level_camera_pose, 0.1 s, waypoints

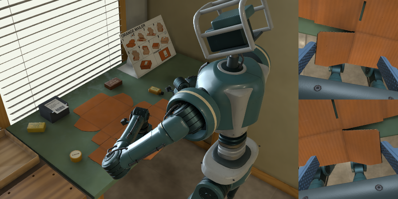R 138 1101 1323, -8 100 0, 62 5 78, 110. L -40 1101 1107, -2 100 6, 63 -4 78, 110. Base. Camera 1165, 0 60 80, 100 0 0
R535775581492600500562505578110 L490775527498600506563496578110 B500500500

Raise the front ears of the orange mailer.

R534775580491600498561507579110 L490775527499600508562495578110 B501500500
